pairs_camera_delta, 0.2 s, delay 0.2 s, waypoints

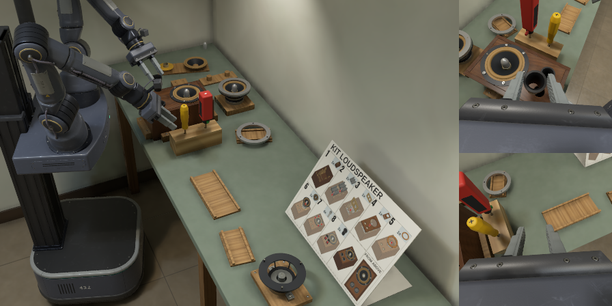R -195 -105 1844, 68 52 51, 9 63 -77, 36. L -285 -302 2080, 56 83 4, -67 48 -58, 41. Base. Camera 2109, 0 -77 -63

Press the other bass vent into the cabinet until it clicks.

R: position x=+0 y=+0 z=+0 rotation rx=+0.0 ry=-0.2 rz=+0.2 | L: position x=-11 y=+23 z=+0 rotation rx=-0.3 ry=+0.5 rz=+0.7 grip=-10 | base forward=+0 left=+0 turn_left=+0.0
